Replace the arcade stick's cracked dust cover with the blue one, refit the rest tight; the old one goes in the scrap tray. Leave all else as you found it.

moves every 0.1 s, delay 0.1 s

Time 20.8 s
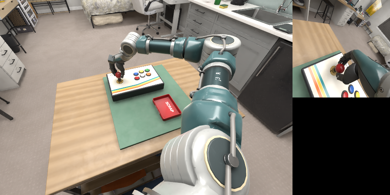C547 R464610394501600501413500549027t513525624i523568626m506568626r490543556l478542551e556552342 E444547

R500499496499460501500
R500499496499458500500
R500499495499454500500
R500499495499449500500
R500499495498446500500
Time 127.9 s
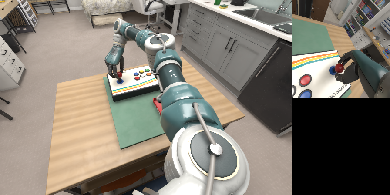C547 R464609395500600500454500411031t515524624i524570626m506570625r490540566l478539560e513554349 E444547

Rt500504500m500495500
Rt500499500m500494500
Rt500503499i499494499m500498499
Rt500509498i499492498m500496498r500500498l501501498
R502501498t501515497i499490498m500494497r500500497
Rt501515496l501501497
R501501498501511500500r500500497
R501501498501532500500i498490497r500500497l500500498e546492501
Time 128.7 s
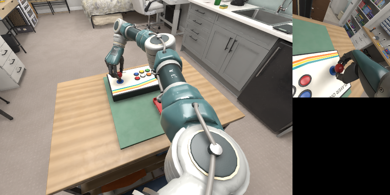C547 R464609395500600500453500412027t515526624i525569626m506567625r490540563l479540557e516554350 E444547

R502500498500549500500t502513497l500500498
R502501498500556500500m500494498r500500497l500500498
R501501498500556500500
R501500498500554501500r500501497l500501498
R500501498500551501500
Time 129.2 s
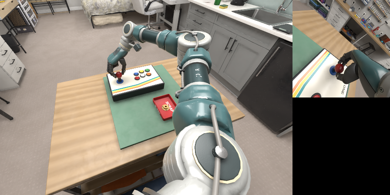C547 R464609395501600500401501484026t514526624i524568625m506567625r490540559l479540554e546552346 E444547

R500501498500547501500
R500501498501544500500t504514497i499491498r500501498l500501498
R500501498501543500500
R499501498500542500500e507497496
R499501498500543500500r499502499
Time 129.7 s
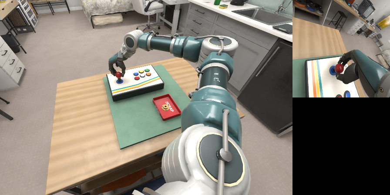C547 R464609395500600500414500551026t514526624i525568625m506567625r490542556l478542551e557553343 E444547

R499501498500545500500
R499501499501547500500
R499501499500550499500e473490509
R499501499500554499500
R499501500500557499500
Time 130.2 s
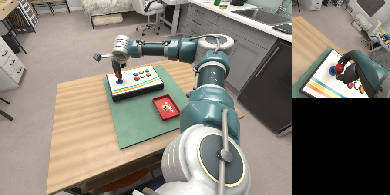C547 R464609395500600499476501597026t514525624i525567625m506566625r490543556l478542551e547550346 E444547

R499501500501557499500
R499501500500557499500t506515496i498493498m500496498e445489509
R499501500500557499500
R499501500500557499500
R499500500500557499500
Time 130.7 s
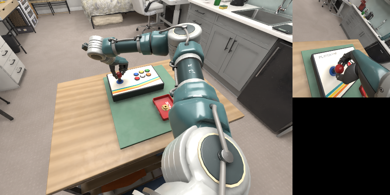C547 R464609395499600499566501575027t513524624i523566625m506566624r490543556l478542551e523547350 E444547

R499500500500557499500e450503497
R499501500500557499500
R499500500500557499500t508516497m500495499e453503491
R500501500499557500500e451500489
R500500500500543500500e460497490
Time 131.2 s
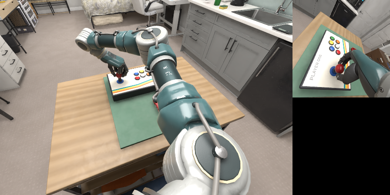C547 R464609395500600500599500487027t513526624i523568625m506567625r490543556l478542551e500549348 E444547

R500500500500523500500
hold
hold
R501500498
hold
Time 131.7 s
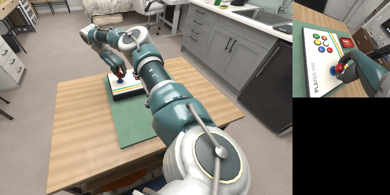C547 R464609395500600499591500459027t514526624i523569626m506568625r490543556l478542551e496548346 E444547

R501500499
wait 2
R502501500t503508498i500495499m500496499
R502501501500498500500t500501500i500499500m500499500
R502501501500497500500t500499500i500501500m500501500
R501501501500493500500t501499500i500502500m500502500
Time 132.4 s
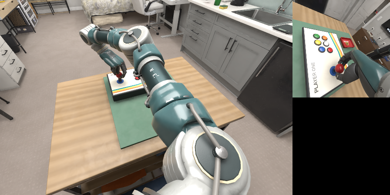C547 R464609395500600500592500461029t514524625i524569626m505568626r490543556l478542551e496548346 E444547

R501500499500477501500t501498500i500503500m500502500
R501499498500458501500t501498500i500503500m500502500
R501499497500446500500t500495500i500504500m500505500r500499502l500499501e536477505
R500500497501444500500r500498506l501498505
R499500497500444500500m501503500r500499504l500499504
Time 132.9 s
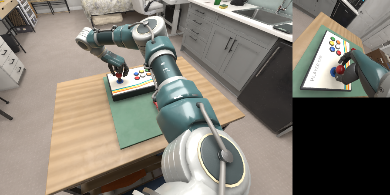C547 R464609395500600500596500527039t515520625i524574626m505574626r490542558l478540553e510541348 E444547

R500501498500445500500r500497504l500499503
R500501498500445500500r500498504l500500502e551506502
R500501498500445500500
R501499499501444501500l501500502
R500499499501444501500r500500502
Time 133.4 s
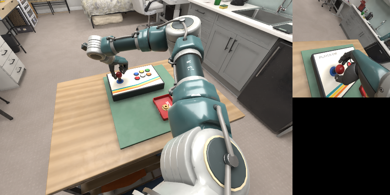C547 R464609395500600499533501594041t515519625i524575626m506575626r490539564l478540557e535543348 E444547

R500500498500444500500l501500502
R500501498500445500500r500501502
R501501499500448501500
R501500499500452501500l500499501
R500500499500455501500
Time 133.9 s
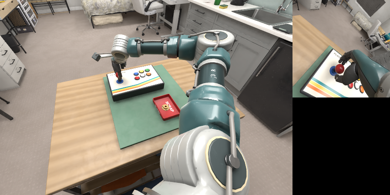C547 R464609394501600500439501579041t515519625i524575626m506575626r490540566l479539559e554551343 E444547

R500500499500458501500
R501500500500459501500
R501500500500460500500
R500500499500459500500
R500500498501457500500
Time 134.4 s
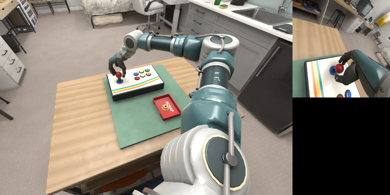C547 R464609395501600500404501528041t515519625i524575626m506575626r490540566l478539559e554552343 E444547

R500500498500453501500
R500500498500449501500
R499500498500445501500
R499500498501444500500
R500500498500445500500
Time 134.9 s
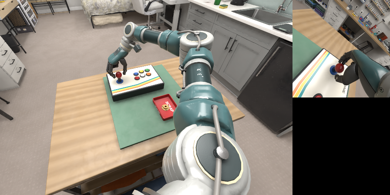C547 R464609395500600501417500445041t515519625i524575626m506575626r490540566l478539559e534552349 E444547

R501500498500448500500
R501500497500464500500
hold
hold
hold
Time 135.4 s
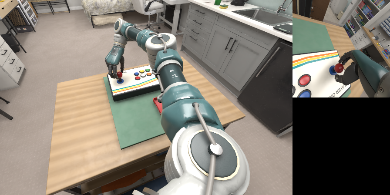C547 R464609395499600500454500411041t515519625i524575626m506575626r490540566l478539559e515554350 E444547

hold
Rt500505500i500494500m500494500
hold
Rt500505500i500494500m500494500
Rt500505500i500499500m500499500
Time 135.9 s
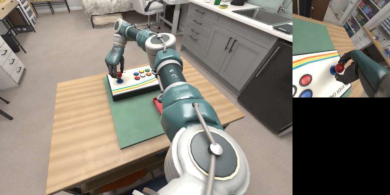C547 R464609395500600500453500411032t515523625i524570626m506570626r490540566l478539559e514554350 E444547

R501500498t500504500m500499499
Rt500505500
Rt500503499i499494499m500495499
Rt501508498i499491498m500492498r500500497l501501498
Rt501513496i499489497m499490497
Rr500500497l501501497
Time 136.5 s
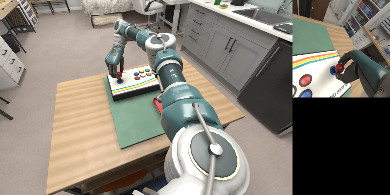C547 R464609395500600500453500411028t515526624i524569626m506569626r490540564l479540558e514554350 E444547

R501500498500509500500i499491498r500500497
R501500498500530500500r500500497l500500498e541493501
R502500498500548500500m500493498r500500497l500500498
R502500498500556500500
R501500498500556500500r500501497l500501498
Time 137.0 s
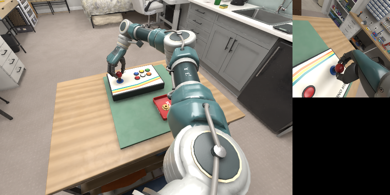C547 R464609395501600500410501456027t514526624i524569625m506568625r490540560l479540554e535552349 E444547

R500500498501554500500
R500500498501551501500
R500500499501547501500t504513497r500501498l500501498
R500500499500544501500
R500500499500543500500e513498493
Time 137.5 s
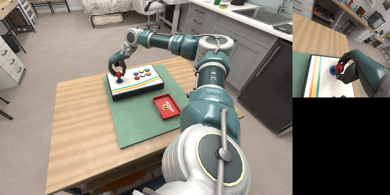C547 R464608395501600500404500529027t515526624i524568625m506567625r490542557l478542552e555553343 E444547

R500500499500543500500t502510498i498494499m501497499r500501499l500500499
R499500499500543500500
R499500499500545500500t502512497i499493498m500496498
R499500499500547500500t502514496i499493498m500495498r499501499
R499500499500550500500t502515496i499493498e474490509
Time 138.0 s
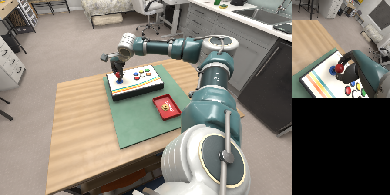C547 R464609395500600499450501587027t514525624i524567625m506567625r490543556l478542551e554552344 E444547

R499500499500554499500t503516496
R500500500500557499500t504515497
R500500500500557499500
R500500500500557499500e447491509
R499500500500557499500
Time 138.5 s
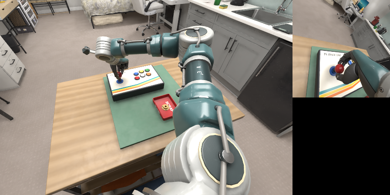C547 R464609395500600499549501587027t513524624i524567625m506566625r489543556l478542551e534548349 E444547

R499500500500558499500
R500500500500557499500e448499500
R500500500500557499500
R500500500500557500500t507516496i499495499
R500500500499558500500e453504492
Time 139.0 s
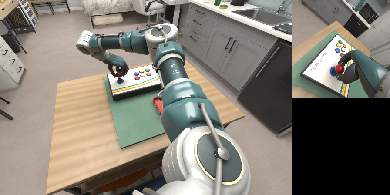C547 R464609395500600500600500509027t512525624i524567625m506568625r489543556l478542551e510549349 E444547

R501501499499558500500t508516496e450499490
R500500499499546500500e458495488
R500499500500525500500
Rt507515496i499492498
hold
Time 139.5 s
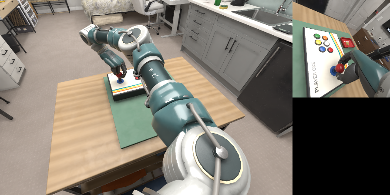C547 R464609395500600500591500459027t515526624i524569626m506569625r489543556l478542551e496548346 E444547

hold
R501500498500500500500
hold
hold
Rt503513497m500492498
R501500498500500500500
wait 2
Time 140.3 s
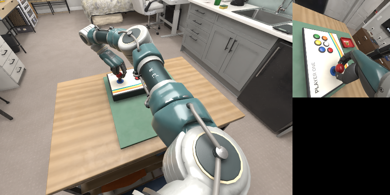C547 R464609395501600501591499459027t516526624i524568625m506568626r489543556l478542551e496548346 E444547

hold
Rm500493498
R501500499499499501500t501506499i499496499m500497499
R501500500t500499500i500501500m500501500
R501500500499498501500
R501500499499494501500t500498500i500502500m500501500
R500500497500476501500t500498500i500502500m500502500
R500500497500458501500t500497500i500504500m500503500
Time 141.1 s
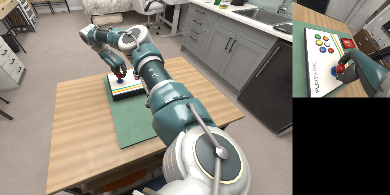C547 R464609395500600500594500465031t516524624i524570626m506571626r489543556l478542551e499546346 E444547

R501500497500447500500t500496500i500505500m500505499r500499502l500499501e536479505
R501500498500445500500m500503499r500498506l501498505
R500500498500444500500t500497500i500502500r500499504l501499504
R500501497500444500500r501497504l501498504
R500501497500444500500r501498504l501498503e553507502
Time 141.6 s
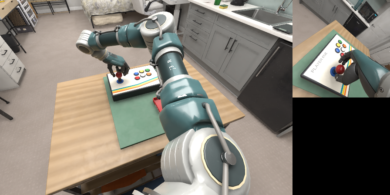C547 R464609395500600499585500553040t515520624i524575626m506575625r490541560l478540555e519540349 E444547

R500501498500444500500
R500500499501445500500r500500502l501500502
R500499499501445501500r500500502
R500500498500445501500
R501500499500445501500r500501501l500500501
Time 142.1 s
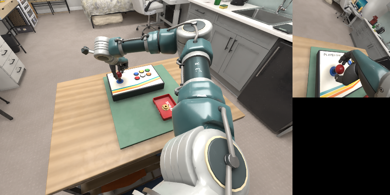C547 R464609395501600500505500600041t515519624i524575626m506575625r491539565l479538558e545547347 E444547

R500500499500448500500r499501501
R501500499500451501500l500501501
R500501499500455501500
R501501499500458501500
R500500499500459501500
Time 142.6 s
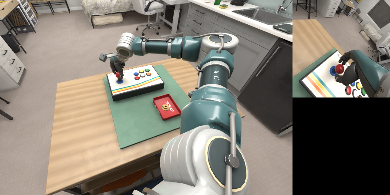C547 R464609394501600500428501570041t515519624i524575626m506575625r490540566l479539559e556552343 E444547

R500500499500460501500
R500499499501460500500
R500500499501459500500
R500500499500454500500
R500500498500449500500
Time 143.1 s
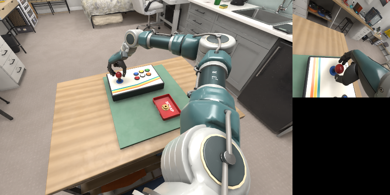C547 R464609395501600500400501508041t515519624i524575626m506575625r490540566l479539559e550551345 E444547

R500500498500446501500
R500500498500445501500
R500500498500445500500
R500500498501446500500
R500500497500462500500
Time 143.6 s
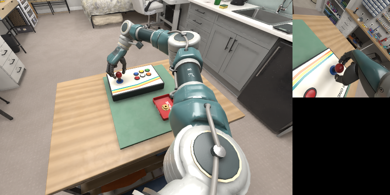C547 R464609395500600500434500425041t515519624i524575626m506575625r490540566l479539559e520553350 E444547

R501500497500482499500
R503500497
hold
hold
Rt500504500i500495500m500496500
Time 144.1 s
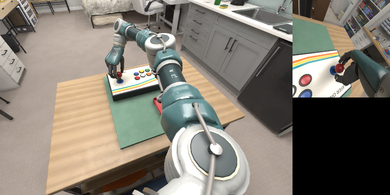C547 R464609395500600500454500411041t515519624i524575626m506575625r490540566l479539559e513554349 E444547

hold
Rt500504500i500494500m500496500
Rt500504500i500494499m500496500
Ri500499499m500496500
Rt499503500m500496500
Rt499499500m500496500
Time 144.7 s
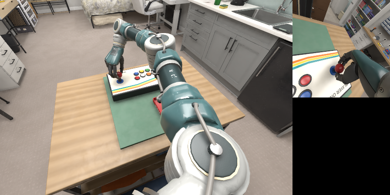C547 R464609395500600500454500411030t515524624i524571625m506568625r490540566l479539559e513554349 E444547

Rt500503500i499497500m500499500
Rt501508498i499494499m500497498r500500497l500500498
Rt501510498m500496498
R501500498500508500500i500494499m500495498r500500497l501500497
R501500498500528500500r500500497e539493501
R501500498500546500500t500509498i499493499l501501498
R502500498500555501500t500511498m500495499r500500497l500500498
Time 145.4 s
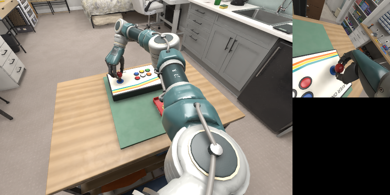C547 R464609395501600500435501424027t515526624i525569625m506567625r490540562l479540556e528553350 E444547

R501500498501556501500t502512497i498492498r500500497l500500498
R500500498501555500500t503513497m500494498l500500498
R500501498500552500500r500501497l500501498
R499501498500548501500l500501498
R499500498501544501500
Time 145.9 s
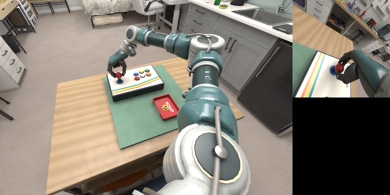C547 R464610395501600500401501514027t514526624i524569625m506567624r490541558l478541553e552553344 E444547

R499500498500543500500
R499501499500542500500m500495499r500501499l500501499
R499501499500542500500
R500500499500544500500
R499501499500547500500r500501499
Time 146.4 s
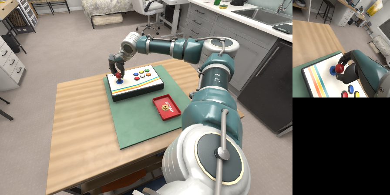C547 R464610395500600500429500571027t514525624i524568625m506567625r490542557l478542551e556554343 E444547

R499501499500551500500
R499501499500554499500
R499501500500556499500t505515497i499494499r500501500e455482512
R499500500500557499500
R500500500500557499500e445482509
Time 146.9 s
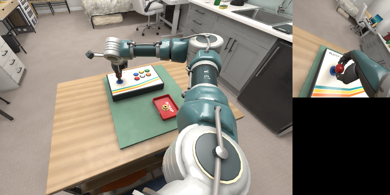C547 R464609395499600499520501598027t513525624i524567625m506566625r490543556l478542551e539548348 E444547

R500501500500558499500
R500500500500558499500
R499500500499557499500
R499500500499557499500e448503498
R500501500499557499500t507515496
